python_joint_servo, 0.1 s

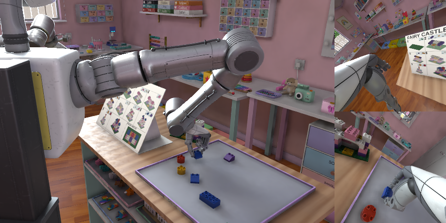R joints 69 102 -132 142 8 -70 146, 357 -500 45, 0 0 -100, 55 -84 0, 13, tips 15 31 133, 17 71 135, 7 48 68, -11 45 61. L joints 77 55 -56 137 62 -102 92, 552 107 315, 0 0 -100, -100 0 0, 104, tips 9 10 133, 25 -112 135, 6 -113 135, -11 -113 131. Torso joints 716. Base. Camera -726 -490 634, 93 10 -36, 10 -99 0
right.servo_j([1.202, 1.777, -2.301, 2.478, 0.145, -1.222, 2.556])
right.gripper.move(0.013)
right.move_thumb(0.015, 0.031, 0.133)
right.move_index(0.017, 0.071, 0.135)
right.move_middle(0.007, 0.048, 0.068)
right.move_ring(-0.011, 0.045, 0.061)
left.servo_j([1.340, 0.953, -0.975, 2.397, 1.083, -1.777, 1.605])
left.gripper.move(0.104)
left.move_thumb(0.009, 0.010, 0.133)
left.move_index(0.025, -0.112, 0.135)
left.move_middle(0.006, -0.113, 0.135)
left.move_ring(-0.011, -0.113, 0.131)
torso.move(0.716)
base.move(0.000, 0.000, 0.000)

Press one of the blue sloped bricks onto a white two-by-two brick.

right.servo_j([1.218, 1.803, -2.289, 2.478, 0.168, -1.207, 2.522])
right.gripper.move(0.000)
right.move_thumb(0.020, 0.071, 0.115)
right.move_index(0.024, 0.030, 0.114)
right.move_ring(-0.011, 0.046, 0.061)
left.servo_j([1.340, 0.953, -0.976, 2.396, 1.083, -1.777, 1.604])
